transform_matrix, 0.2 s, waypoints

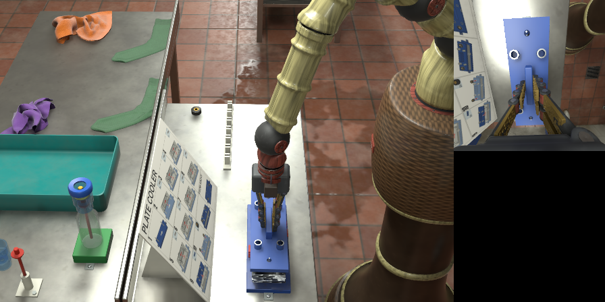R 489 326 959, 0 0 -100, -100 -7 0, 16. Base. Camera 467 1456 2160, 9 -76 -65, -99 -10 -1
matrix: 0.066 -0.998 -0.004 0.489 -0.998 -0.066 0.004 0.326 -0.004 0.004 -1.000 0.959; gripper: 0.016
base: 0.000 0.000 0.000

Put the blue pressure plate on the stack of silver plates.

matrix: 0.066 -0.998 0.000 0.490 -0.998 -0.066 -0.008 0.326 0.008 0.000 -1.000 0.944; gripper: 0.007
